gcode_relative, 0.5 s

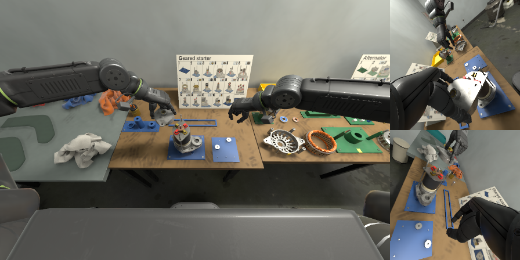R 449 -161 217, 0 0 -100, 58 82 0, 7, tips 12 26 104, 13 53 105, 6 37 62, -9 34 55, -18 33 50. L 449 118 247, 0 1 -100, -25 97 1, 50, tips 13 4 105, 12 -81 106, 5 -38 53, -9 -35 47, -18 -35 42. Base. Head 0 56. Camera 124 1 626, 56 0 -83, 0 -100 0

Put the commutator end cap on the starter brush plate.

T1 G91 G1 X0.4 Y-0.9 Z-0.3 A0.0 B0.0 C0.0 S6.4
T2 G91 G1 X-13.5 Y-45.8 Z-19.6 A-0.3 B0.5 C-0.2 S35.4
T2 M100 (thumb) -1.3 0.3 0.5
